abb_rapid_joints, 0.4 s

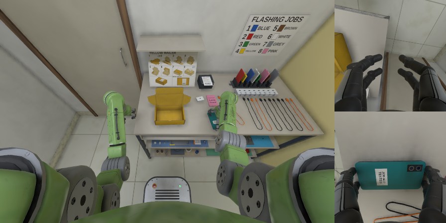R joints 19 17 33 38 33 -106 7, 558 -366 10, 0 -1 -100, 99 13 0, 126, tips 18 -81 143, 18 82 142, -18 82 142, -18 -81 142. L joints 8 -5 34 88 46 -128 -44, 527 264 118, 25 4 -97, -15 99 0, 36, tips 18 26 146, 18 -26 147, -18 -26 147, -18 27 147. Torso joints 805. Base. Head 0 56. Camera 105 0 800, 56 0 -83, 0 -100 0
T_ROB_R: MoveAbsJ [19.4,16.6,33.4,37.9,33.4,-106.2,6.6], vmax, fine, tool0;
T_ROB_R: g_MoveTo 126.1;
T_ROB_R: Set_thumb [18.5,-81.1,142.7];
T_ROB_R: Set_index [18.4,82.2,142.0];
T_ROB_R: Set_middle [-18.4,82.0,142.4];
T_ROB_R: Set_ring [-18.4,-81.4,142.5];
T_ROB_L: MoveAbsJ [8.5,-5.3,34.4,88.1,45.8,-128.2,-44.2], vmax, fine, tool0;
T_ROB_L: g_MoveTo 35.8;
T_ROB_L: Set_thumb [18.3,26.1,146.4];
T_ROB_L: Set_index [18.4,-25.6,146.8];
T_ROB_L: Set_middle [-18.4,-26.0,146.5];
T_ROB_L: Set_ring [-18.4,26.6,146.6];
Set_torso [805.1];
Set_base [0.0,0.0,0.0];
Set_head [0.0,56.0];

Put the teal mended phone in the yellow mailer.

T_ROB_R: MoveAbsJ [19.4,16.2,34.2,38.1,33.9,-107.2,7.0], vmax, fine, tool0;
T_ROB_R: Set_thumb [18.5,-71.5,145.7];
T_ROB_R: Set_index [18.4,68.6,147.0];
T_ROB_R: Set_middle [-18.4,67.3,147.3];
T_ROB_R: Set_ring [-18.4,-66.8,147.5];
T_ROB_L: g_MoveTo 36.0;
T_ROB_L: Set_thumb [18.3,26.1,146.2];
T_ROB_L: Set_index [18.4,-25.7,146.8];
T_ROB_L: Set_middle [-18.4,-26.1,146.5];
T_ROB_L: Set_ring [-18.4,26.3,146.5];
Set_base [0.1,0.1,0.0];
